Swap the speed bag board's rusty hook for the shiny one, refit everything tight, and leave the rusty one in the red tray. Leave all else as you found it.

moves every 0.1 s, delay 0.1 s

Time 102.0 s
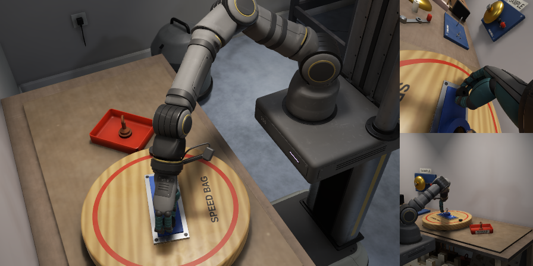C545 R477696386500600500475500403021t513521604i518554605m503555605e514628480

R500504500
R500504501500502500500
R500502501500510500500
R500501500500519500500
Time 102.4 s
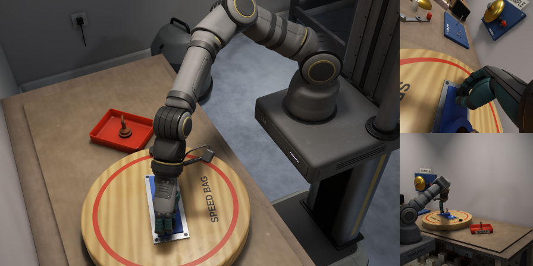C545 R477697386500600500474500404021t513520604i518554605m503554605e514629480

R500501500500527500500
R500501500500531500500
R500501501500533500500
R500500501500532500500
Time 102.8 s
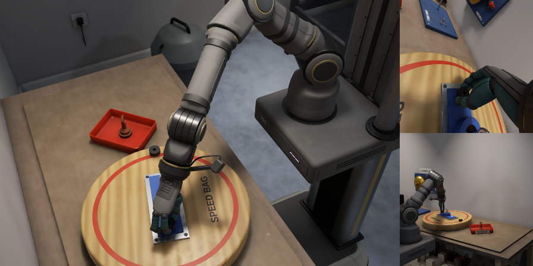C545 R477698386500600500445500417021t512521604i518554605m503555605e522620473

R500500501500523500500
hold
R500500501t503509498i499495499
R500500501500501500500
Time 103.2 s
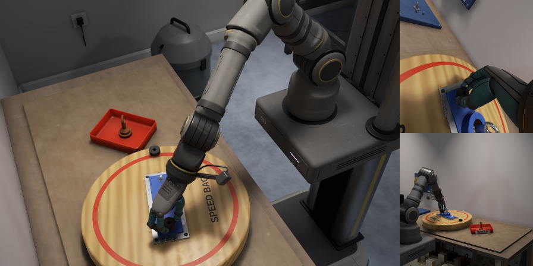C545 R477698386500600500426500433021t512521604i518554605m503555605e531614465

hold
hold
R499500500t501506499i499496499
R498500499t500502500i500498500m500499500
R497500498t500499500i500501500m500501500
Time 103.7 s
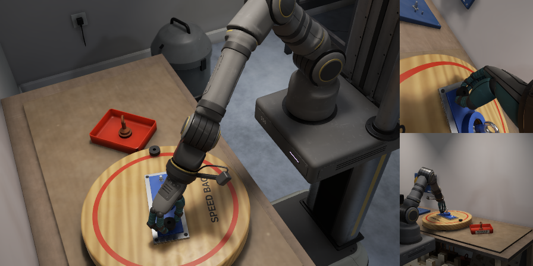C545 R477698386500600500425500433021t513521604i518554605m503555605e531614465

R495499497t500499500i500502500m500502500
R494499497t500499500i500503500m500503500
R494498495t501500500i500503500m500503500
R497499489500496500500t500498499i500507500m500507500
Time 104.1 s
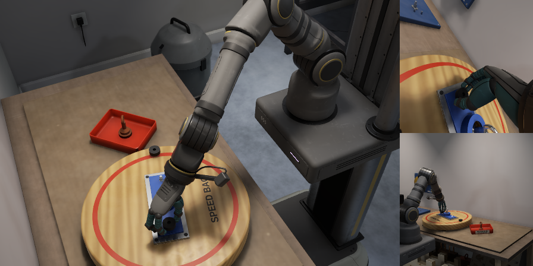C545 R476697385500600500425500433028t513516605i518556605m503556605e530615464

R501499482500492500500t500496499i500510500m500509500
R498500478500488500500t500498499i500508500
R492500478500487500500
R485500485499487500500t500503500
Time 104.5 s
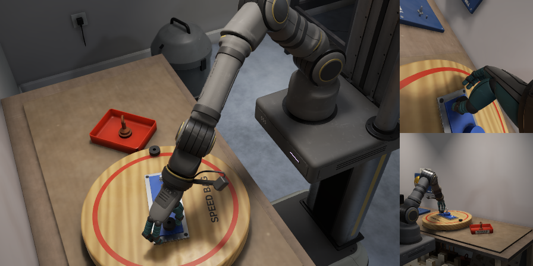C545 R476697380501600500431501428045t513507604i518565605m503565605e527618463

R481500494499487500500t499504500
R482499506499488500500t498504500
R485500515500488501500t496503500
R495500521500487501500
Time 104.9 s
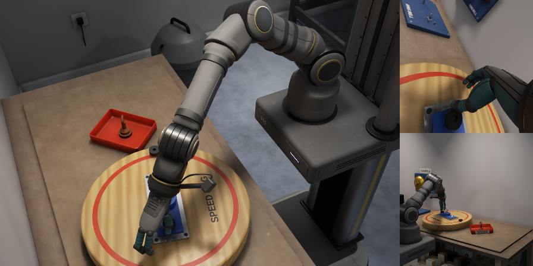C545 R470697376501600500444500417040t516513604i518567605m503566605e518626466

R505500522500487500500t496497501
R516500517500487500500t497495501e494499525
R522500509500487500500t499494501e496499520
R525500499500487500500t502494500
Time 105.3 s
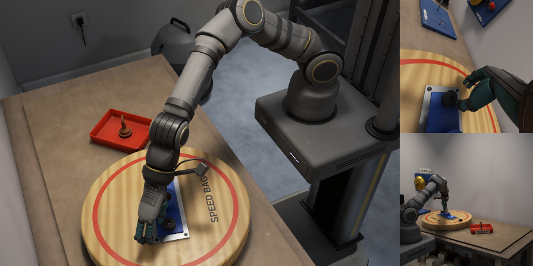C545 R470697383500600500456500410039t509514604i518567605m503566605e516626472

R523500490500487499500t505496500
R516500482500487499500t506499500
R506500478500487499500t506502500
R496500479500488500500t504505500
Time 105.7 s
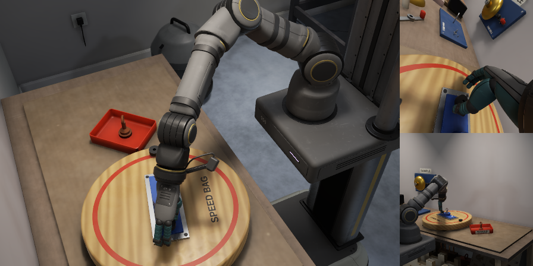C545 R478697380500600500471500404049t511505604i518567605m503566605e515628474

R488500484499488500500t502507500
R482501495499488500500t499507500
R481501505500487500500t497505500
R486501514500487500500t495502500
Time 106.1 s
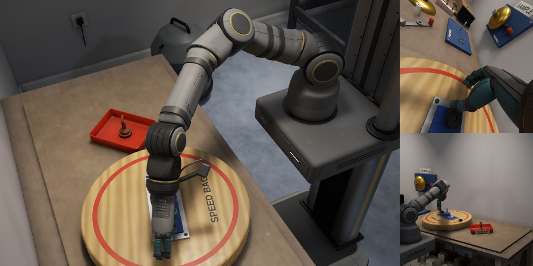C545 R475697374500600500488500401041t518513604i518567605m503566605e510638470

R493501521500487500500t494498500
R503500523500487500500t495495501
R513500521500487500500t498492501
R521500513500487500500t501492501
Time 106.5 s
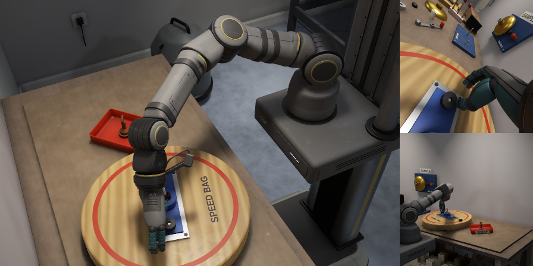C545 R473698380500600500502500400037t510517604i518567605m503566605e508641473

R525500504500488500500t505493500
R524500493500488500500t507497500
R518500485500488500500t507500500
R509500480500487500500t505504500
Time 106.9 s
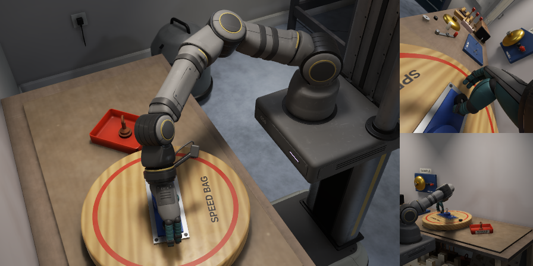C545 R480698382500600500517500401049t510505604i518567605m503566605e508641477

R498500480500487500500t502506500
R489500485500487500500t499507500
R482501493500488500500t496506500
R480501505500488500500t494503500
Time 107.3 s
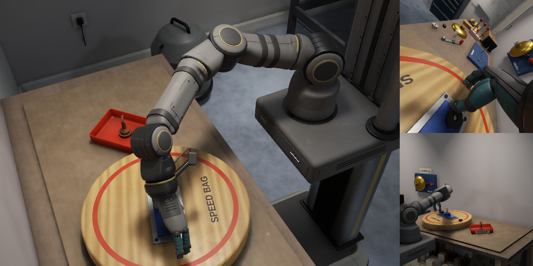C545 R481698375500600500533500405044t519510604i518567605m503566605e508646468

R483501514500487500500t494500500
R491501522500487500500t495496500
R501500525500487500500t497494501
R511500523500488500500t499493501
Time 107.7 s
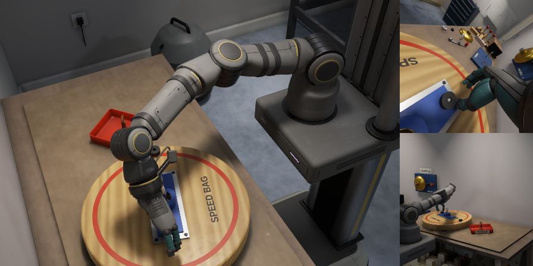C545 R476698379500600500549500413038t510516604i518567605m503566605e507651464

R519499517500488500500t503494501
R524500507500487500500t505497500e497500509
R524500498500488500500t506500500
R520500496500492499500t505502500
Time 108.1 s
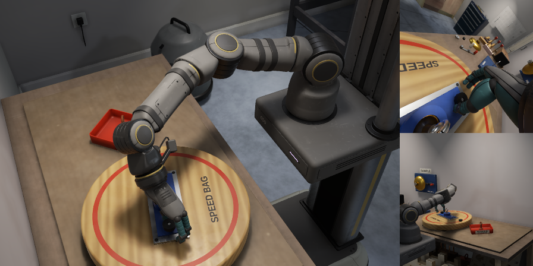C545 R481698385500600500560500420047t509506605i518567605m503566605e506649469

R512499500500496499500t503505500
R498499508t501505500
R485499512t499504500
R475499509t499503500
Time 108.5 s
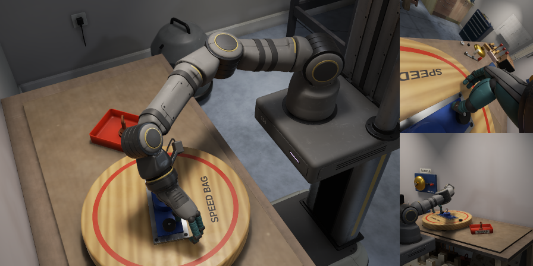C545 R485698385500600500566500425044t514510605i518567605m503566605e506650470

R471500502
R479500499
hold
hold
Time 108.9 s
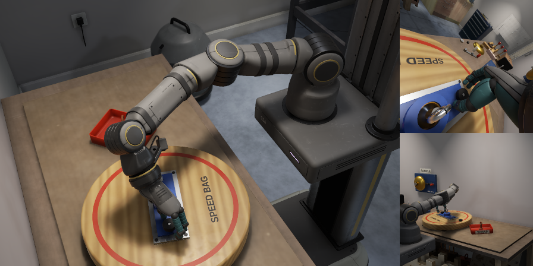C545 R477698386501600500566499425042t513512605i518567605m503566605e507653464

hold
hold
R499499500500504501500t500503500i500497500m500497500
R500499501500508501500t500508500i500491500m500491500
